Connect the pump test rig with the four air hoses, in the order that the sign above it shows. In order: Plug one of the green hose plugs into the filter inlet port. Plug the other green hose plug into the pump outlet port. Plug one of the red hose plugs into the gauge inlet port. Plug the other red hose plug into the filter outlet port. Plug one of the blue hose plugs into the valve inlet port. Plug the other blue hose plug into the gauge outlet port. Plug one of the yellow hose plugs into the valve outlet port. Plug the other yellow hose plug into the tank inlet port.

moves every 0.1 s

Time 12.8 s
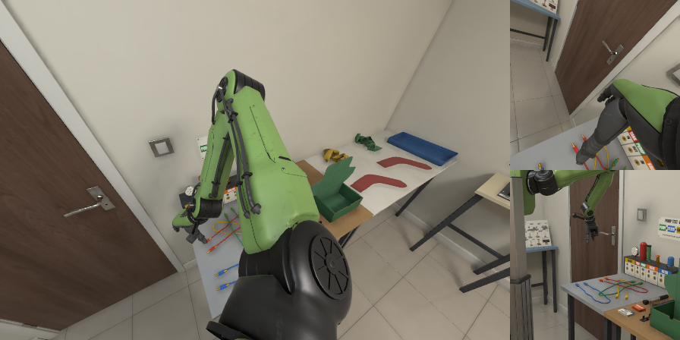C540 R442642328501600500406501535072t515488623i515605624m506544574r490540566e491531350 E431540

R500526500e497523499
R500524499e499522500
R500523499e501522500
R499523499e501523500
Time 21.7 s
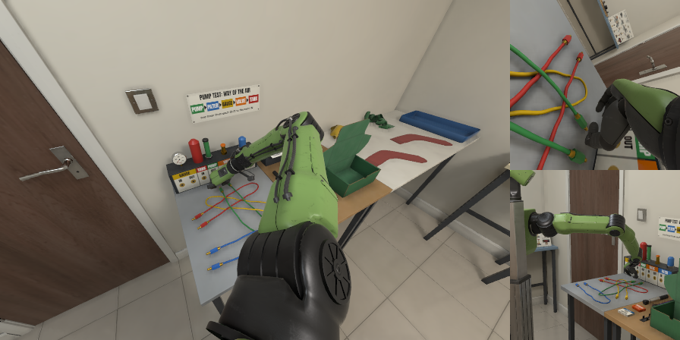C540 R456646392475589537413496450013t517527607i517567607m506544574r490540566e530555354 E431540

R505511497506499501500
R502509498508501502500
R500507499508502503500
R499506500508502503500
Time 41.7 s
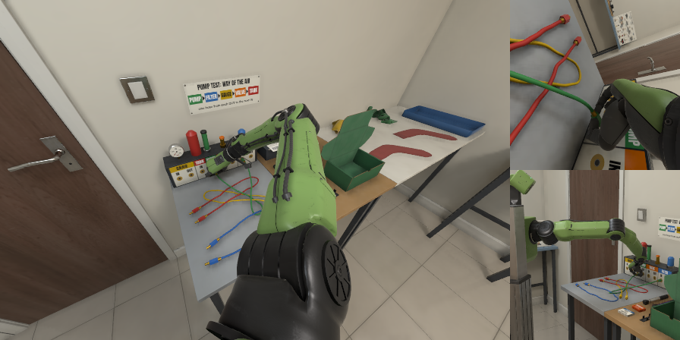C540 R451634402471584546415499448003t519534606i519558607m507545563r489543556e526550354 E431540

R497500505504502496500
R497500504503500494500
R497500504503500494500
R497500505503500494500
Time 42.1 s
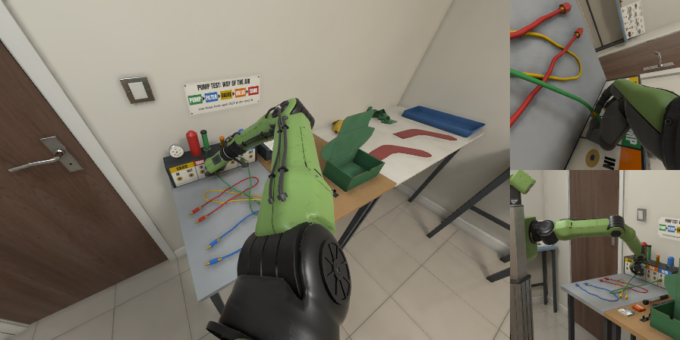C540 R450634405478583551414508450003t519534606i519558607m507545563r489543556e522547355 E431540

R497499505503500494500
R497499507503500495500t500509495i501490495
R498499508503500495500t500511494i501489494
R499499507t500513493i502487493
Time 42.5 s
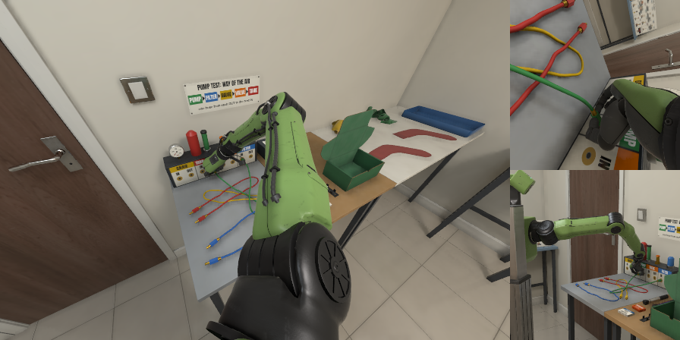C540 R449634407484583554415517449002t520534605i519558607m507545563r489543556e515544355 E431540

R499498506t499515492i502485491
Rt500516491i504482489
Rt500518489i504481487
hold
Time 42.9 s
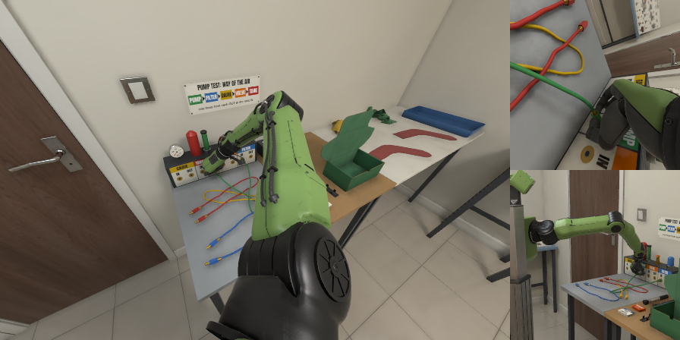C540 R449634407485583554416518449002t519535605i519558608m507545563r489543556e515543355 E431540

hold
R499500501t500510495i502488494
R500501498499501502500t500501500i500498500
R501501495497500504500t500498500i500501500
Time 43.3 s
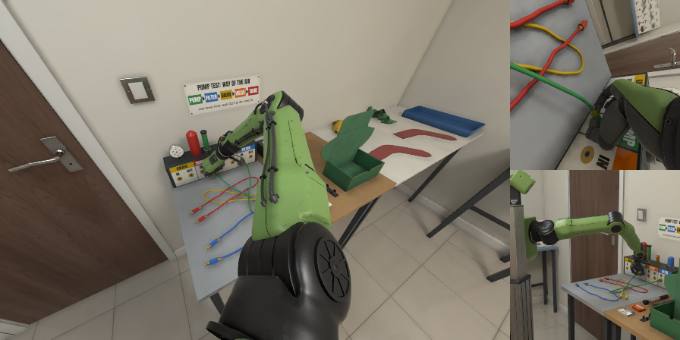C540 R449634407485582555415517450002t520535605i520558608m507545563r489543556e516543355 E431540

R503500493495500506500t500497500i499503500
R505500490492500507500t500496499i499503499
R506500490491500507500t500497500i499503499
R504500494494500505500i499503499m500499503r500499502
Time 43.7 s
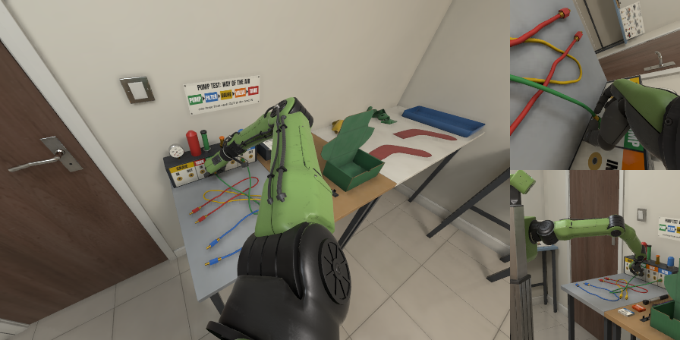C540 R451634403477586546414504449008t519530605i519562608m507545563r489543556e522547355 E431540

R501500498t499500501i499502500m500499506r500499505
Rm500500506
Rt499500501m500500506r501499505
Rt499504500i500496500m500500506r501498506
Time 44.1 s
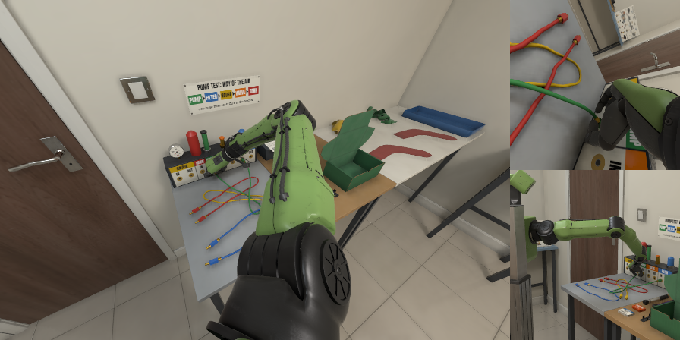C540 R451634402476586544414502449009t518530606i518564608m507544569r489542560e524548355 E431540

Rt499505500i501495500
Ri501495500
Ri501495500
R499499501500500499500t500501500i500495500
